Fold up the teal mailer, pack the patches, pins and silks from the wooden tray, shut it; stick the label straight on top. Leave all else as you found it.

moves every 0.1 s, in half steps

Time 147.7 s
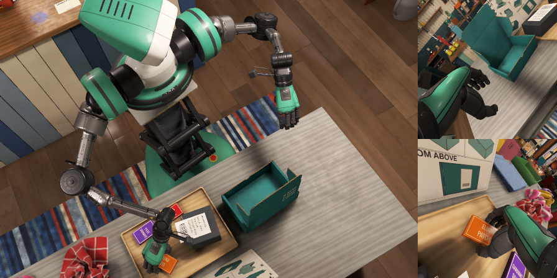C563 R423880317500600500448500414060t515509625i521585626m504583626r487584622l473583611e358822373 L536832433504599489489511599052t515487624i521420625m504420625r488419622l472417609e526828536

Rt500504500i500496500m500495500r500495500l499503498
Rt500504500i500496500m500494500r500495500
Rt500504500i500495500m500494500r500495500l500497499
Rt500499500i500495500m500500499r500495500l500495500
Ri500495500r500500499l500494500
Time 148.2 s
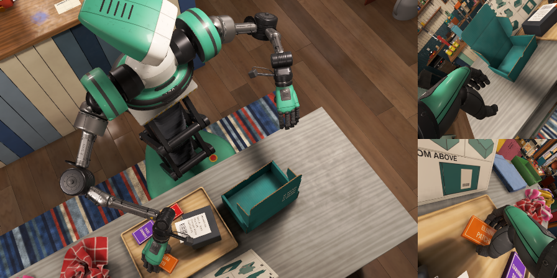C563 R423880317500600500448500414054t516510625i521578626m504579625r487578622l473581609e358822373 L536832433504599489489511599052t515487624i521420625m504420625r488419622l472417609e526828536

Ri500495500r500501500l500494500
Rt500504500i500499500m500499500r500499500l500495500
Rt500510499i500497499m500497500r500499500
Rt500515499i500495499m500496500r500498500
Ri500493499m500496500
Rt500514499i499491499m500495499r500498500l500498500
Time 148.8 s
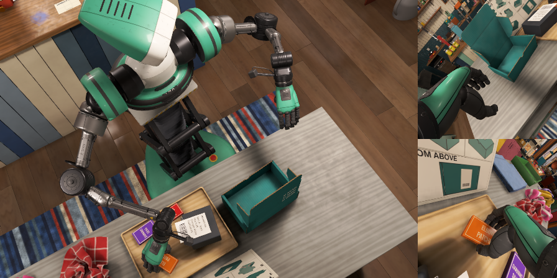C563 R423880317500600500448500414051t516512624i521577625m504578625r487579622l473575609e358822373 L536832433504599489489511599052t515487624i521420625m504420625r488419622l472417609e526828536

hold
Rm500495499r501497499
R500500500i500492499
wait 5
R500496500
R500486500
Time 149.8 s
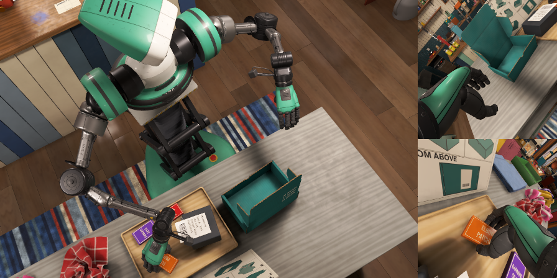C563 R423880317500600500448500414051t516511625i521577625m504577625r488578621l473574609e358821373 L536832433504599489489511599052t515487624i521420625m504420625r488419622l472417609e526828536

R500470500r500499500
R500456502
R500444502
R498434502e494474492
R498444500e498476492
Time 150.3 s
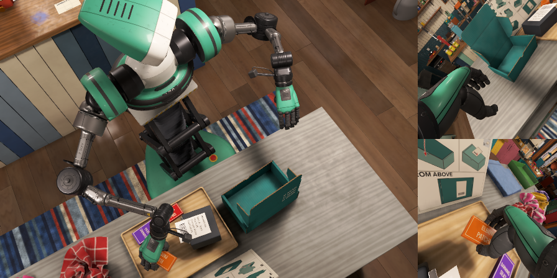C563 R423869317500600500448500414051t516511625i521577625m504578625r488578621l473574609e357818372 L536832433504599489489511599052t515487624i521420625m504420625r488419622l472417609e526828536

R500472500
hold
hold
hold
R524470516502486496500
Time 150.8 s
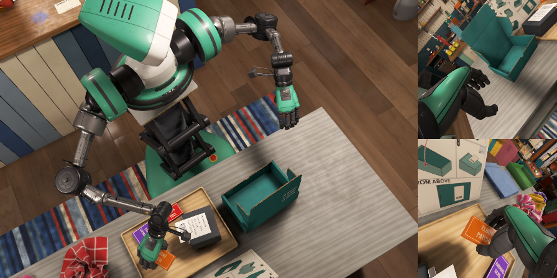C563 R423863317500600500449500414051t516511625i521577625m504578625r488578621l473574609e357816372 L536832433504599489489511599052t515487624i521420625m504420625r488419622l472417609e526828536

R550440532504470492500
R570428546502462490500
R578444556502462490500
R584462564504464492500
R586478566504466494500e536498490
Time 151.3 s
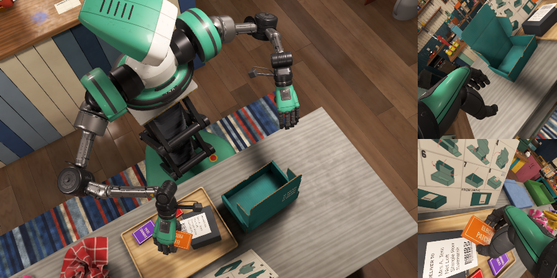C563 R442849331507600504478505403051t516511625i521577625m504578625r488578621l473574609e360814370 L536832433504599489489511599052t515487624i521420625m504420625r488419622l472417609e526828536

R586490570502468494500e540502492
R584496576502470494500e542506494
R580498580502470494500e546510496
R576500582500472494500e548510496
R574502584500472494500e550512498
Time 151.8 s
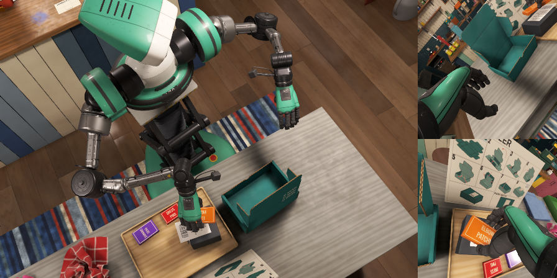C563 R463848350510599507504506400051t516511625i521577625m504578625r488578621l473574609e372816369 L536832433504599489489511599052t515487624i521420625m504420625r488419622l472417609e526828536

R574502586500474494500e554512500
R574502586498474496500e562510502
R576502584496476496500e568508506
R580502580494476498500e576506508
R588502572494478498500e582498512
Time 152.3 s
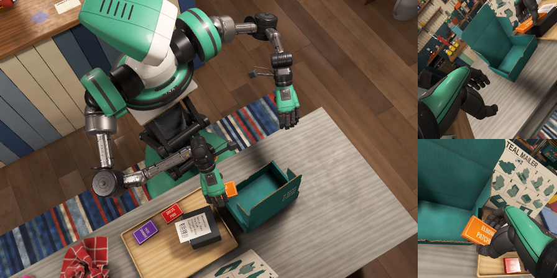C563 R482847371512599506525503403051t516511625i521577625m504578625r488578621l473574609e388819370 L536832433504599489489511599052t515487624i521420625m504420625r488419622l472417609e526828536

R596508560494478500500
R602510544494478502500
R606518528494478506500
R610524514494478506500
R606538502496478506500
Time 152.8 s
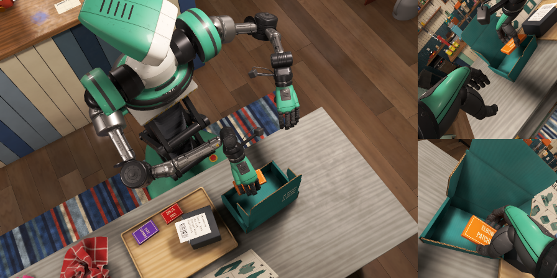C563 R506851380507600503542500409051t516511625i521577625m504578625r488578621l473574609e411817376 L536832433504599489489511599052t515487624i521420625m504420625r488419622l472417609e526828536

R594554494496480506500
R566572492496482506500e546504532
R540584494496486504500r499499500
R516592494496490504500
R504592496498492504500
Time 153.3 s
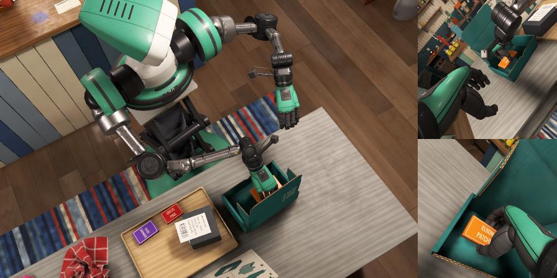C563 R521870379500600500555500416051t516511625i521577625m504578625r487578621l473574609e422820385 L536832433504599489489511599052t515487624i521420625m504420625r488419622l472417609e526828536

R498578496
R498558498
R500532500
R500514500
hold
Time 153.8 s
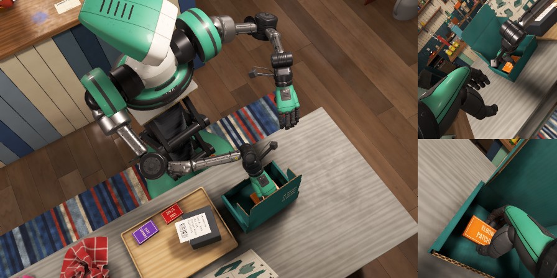C563 R521880379500600500556500417051t516511625i521577625m504578625r487578621l473574609e422825387 L536832433504599489489511599052t515487624i521420625m504420625r488419622l472417609e526828536

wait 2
Rt500507500i500496500m500498500
Rt499500500i500499500m500499500r500499500
Rt500499500i500501500m500501500r500501500l500501500
Rt500499500i500502500m500502500r500502500l500502500
Rt500499500i500503500m500503500r500503500l500503500
Rt500498500i500503500m500503500r500504500l500504500
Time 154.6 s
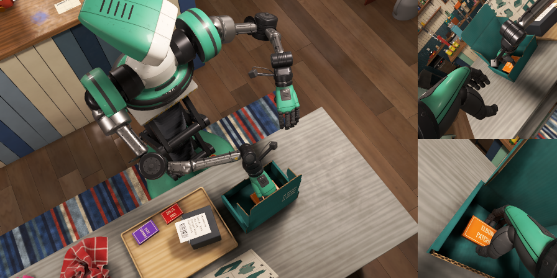C563 R521880379500600500556500417057t515509625i521580626m504580625r487580621l473576609e422825387 L536832433504599489489511599052t515487624i521420625m504420625r488419622l472417609e526828536

Rt500493500i500509500m500509500r500510500l500512500
Ri500510500m500510500r500510500l500514500
Rt500496500r501508500
hold
R500488500l500503499
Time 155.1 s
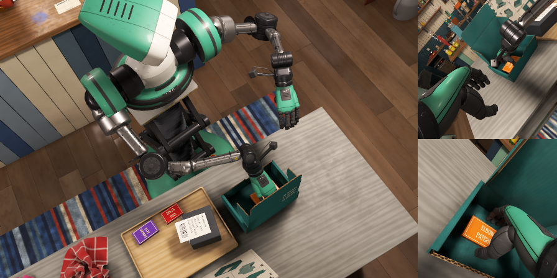C563 R521880379500600500556500417073t515503625i521590626m504590625r488591622l473591609e422825387 L536832433504599489489511599052t515487624i521420625m504420625r488419622l472417609e526828536

R500462500e498478488
R500434500498498498500e498466482
R500414502498494498500
R496412502498488500500
R488422502496484500500
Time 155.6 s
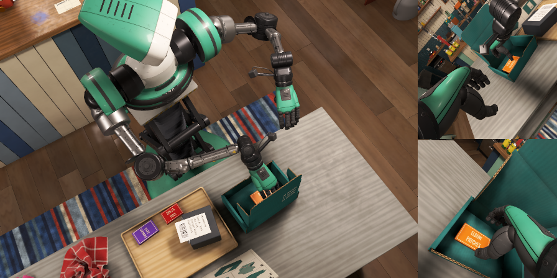C563 R521864379501600499559499419073t515503625i521590626m504591625r488591622l473593608e421818383 L536832433504599489489511599052t515487624i521420625m504420625r488419622l472417609e526828536

R470438504494478502500
R452450506492468502500
R430462504490460504500
R416472502488454506500e408482450
R404480498488452506500
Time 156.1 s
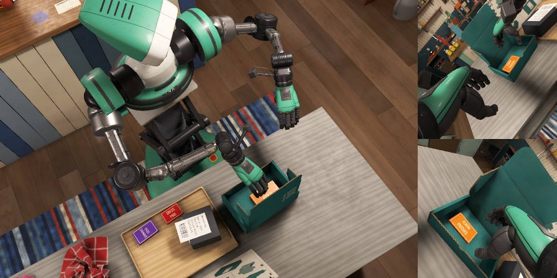C563 R505850379500599490582494443073t515503625i521590626m504591625r488591622l473593608e406814373 L536832433504599489489511599052t515487624i521420625m504420625r488419622l472417609e526828536

R396488494488450508500
R392496488488450508500
R390500482488452508500
R390504476490452508500
R390506472490454508500e366472504
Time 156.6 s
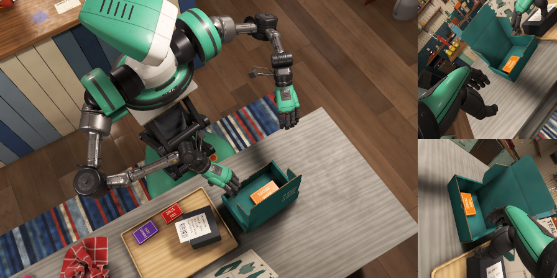C563 R479849375501598479598495483073t515503625i521590626m504591625r488591622l473593608e375811367 L536832433504599489489511599052t515487624i521420625m504420625r488419622l472417609e526828536

R390510468490454508500
R390512466490454506500
R392516466490454504500
R392522468490454504500
R392528470488454502500
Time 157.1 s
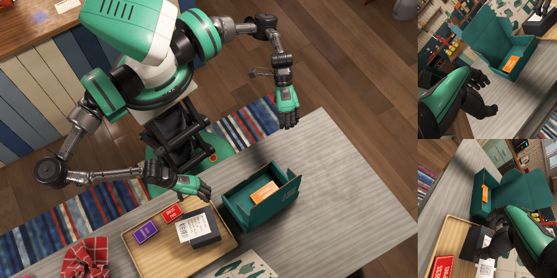C563 R452852366508595470597499522073t515503625i521590626m504591625r488591622l473593608e344805375 L536832433504599489489511599052t515487624i521420625m504420625r488419622l472417609e526828536

R392534472486452498500
R396546476486452494500
R406564482484454492500
R430560486488466492500
R464534492492484496500
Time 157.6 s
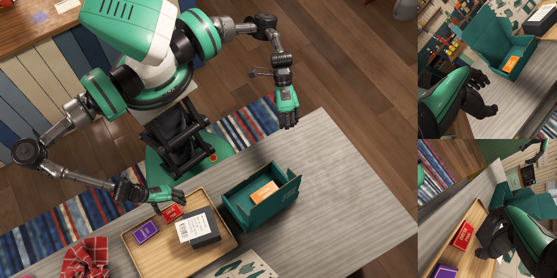C563 R430863362525590464584499555073t515503625i521590626m504591625r488591622l473593608e324798390 L536832433504599489489511599052t515487624i521420625m504420625r488419622l472417609e526828536

R490512496
hold
hold
R500530500500498500500t500497500i500504500m500504500r500503500l500503499
R500556498t500494500i500507500m500506500r500506500l500505498
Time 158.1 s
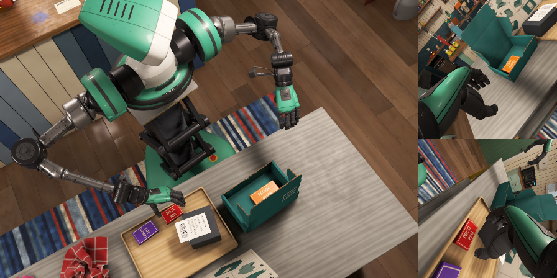C563 R430867361525590464583500556077t515501625i521592626m504593625r488593622l473595607e324798390 L536832433504599489489511599052t515487624i521420625m504420625r488419622l472417609e526828536

R500566498
R500556498
R500546500
R500540502
R500526502
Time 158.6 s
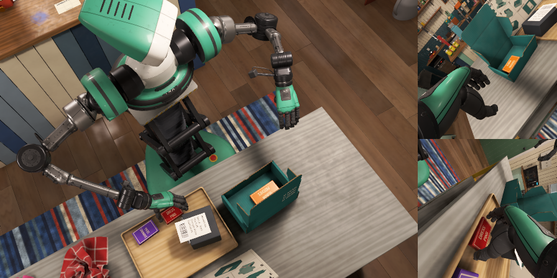C563 R430878361525590464583500556085t515496625i521597626m504596625r488597622l473598606e326802388 L536832433504599489489511599052t515487624i521420625m504420625r488419622l472417609e526828536

R500512500
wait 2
Rt500502500i500498500m500497500r500497500l500498501
Rt500504500i500496500m500495500r500495500l500496502
Rr500495500
Rt500504500i500497500m500495500r500495500l500496502
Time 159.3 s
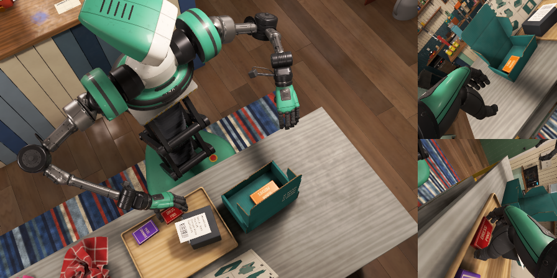C563 R430880361525590464583500556079t515499625i521594626m504593625r488594622l473595607e327802387 L536832433504599489489511599052t515487624i521420625m504420625r488419622l472417609e526828536

Rt499504500i500496500m500495500r500495500l500496502
Rm500495500r500495500l500496501
Rt500499500i500496500m501500500r500495500l500496501
Ri500496500r500495500l499496500
Rt500499500i500496500m500501500r500495500l499499499
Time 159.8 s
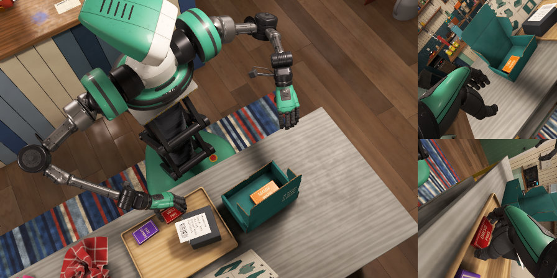C563 R430880361525590464583500556074t515500625i521589626m504590625r488585622l473585610e327802387 L536832433504599489489511599052t515487624i521420625m504420625r488419622l472417609e526828536

Ri500496500r500495500l499501499
Rt500504500i500499500m499499500r500501500l499503498
Rt500510501i500498500m500497500l499504498
Rt500515500i500495500m500496499l499504498
Rt500513500i500494500l499504498
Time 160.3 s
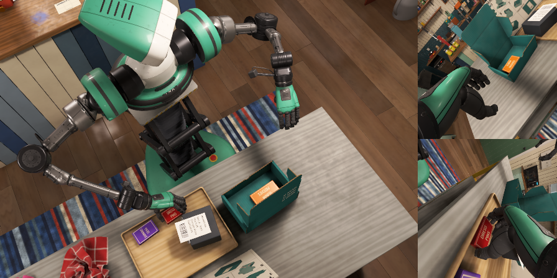C563 R430880361525590464583500556071t515503625i521589625m504589625r488584622l473583611e327802387 L536832433504599489489511599052t515487624i521420625m504420625r488419622l472417609e526828536

Ri500492500m500495499r500499500l499502498
Ri500491500m500494500
hold
R500500500m500495500
hold
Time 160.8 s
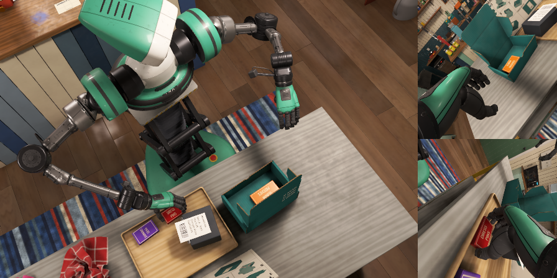C563 R430879361525590464583500556071t515503624i521588625m504589625r488583622l473585609e327802387 L536832433504599489489511599052t515487624i521420625m504420625r488419622l472417609e526828536

hold
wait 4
R500500500
R500490500
R500478500
R500464500
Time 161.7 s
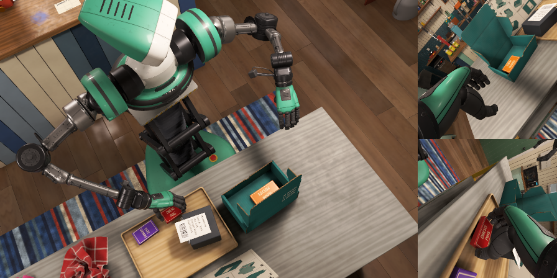C563 R430876361525590463583500556071t515503624i521588625m504589625r488583622l473585609e326802388 L536832433504599489489511599052t515487624i521420625m504420625r488419622l472417609e526828536

R498452502
R498438502
R500434502
R500456500
hold
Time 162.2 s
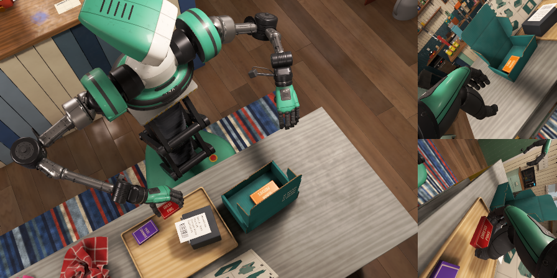C563 R430863361525590463583500556071t515503624i521588625m504589625r488583622l473585609e323798390 L536832433504599489489511599052t515487624i521420625m504420625r488419622l472417609e526828536

hold
hold
hold
R516464518506498504500t501513500
R534430534510496508500
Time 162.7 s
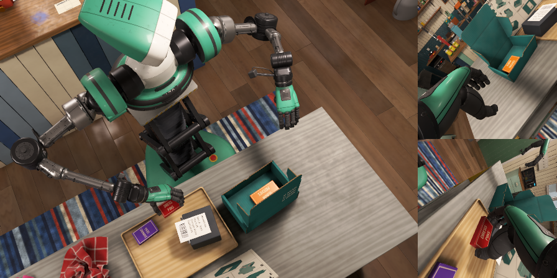C563 R432859363524591466583499556071t515503624i521588625m504589625r488583622l473585609e324798390 L536832433504599489489511599052t515487624i521420625m504420625r488419622l472417609e526828536

R560426536508496508500
R580450526504496504500e558520446
R600472516502498500500e580524436
R612484512500500498500
R616496512498500496500
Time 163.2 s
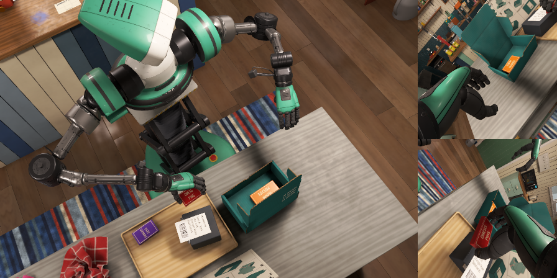C563 R454849369523592469581499558071t516503624i521588625m504589625r488583622l473585609e340803377 L536832433504599489489511599052t515487624i521420625m504420625r488419622l472417609e526828536

R616498512498500494500
R616500512498500494500
R616502514498500494500e608514468
R618504516496500494500e610510476
R616508518e610508484
